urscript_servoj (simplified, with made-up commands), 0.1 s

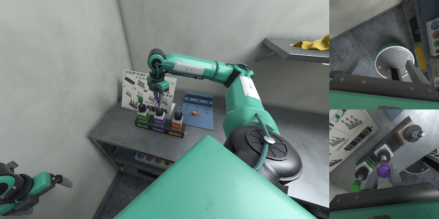R joints 85 64 -73 117 -86 102 139, 497 -324 258, 0 0 -100, -100 -8 0, 28. L joints 53 53 -60 129 72 -102 68, 437 232 119, 0 0 -100, 0 -100 0, 110. Torso joints 681. Base. Head -40 44. Camera 118 -52 635, 55 -46 -70, -64 -77 0
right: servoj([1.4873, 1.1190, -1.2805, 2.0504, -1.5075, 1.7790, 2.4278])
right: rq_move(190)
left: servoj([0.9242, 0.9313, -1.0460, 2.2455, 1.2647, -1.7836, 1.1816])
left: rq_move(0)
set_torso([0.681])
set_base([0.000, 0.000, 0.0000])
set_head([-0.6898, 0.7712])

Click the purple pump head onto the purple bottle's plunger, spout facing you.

right: servoj([1.4697, 1.1293, -1.2867, 2.0478, -1.5245, 1.7623, 2.4118])
right: rq_move(214)
set_base([0.000, 0.000, 0.0001])
